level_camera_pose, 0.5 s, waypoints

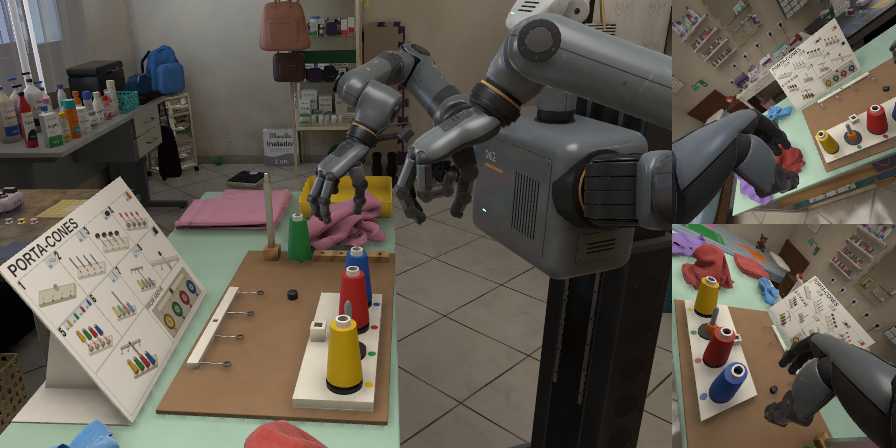R -2 421 1115, -1 100 -2, -85 -2 -53, 58, tips 17 10 124, 27 84 125, 6 83 125, -13 40 66. L 124 282 750, 0 100 0, 100 0 8, 34, tips 17 -21 124, 26 -72 124, 6 -73 125, -13 -40 66. Camera 623, -1 37 93, 100 3 0
R499605529499600498415498447058t500500500i500500500m500500500r500500500 L531571437500600500600500508034t500500500i500500500m500500500r500500500

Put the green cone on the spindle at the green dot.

R490605548498600500400498503058i500501500m500501500r500500499
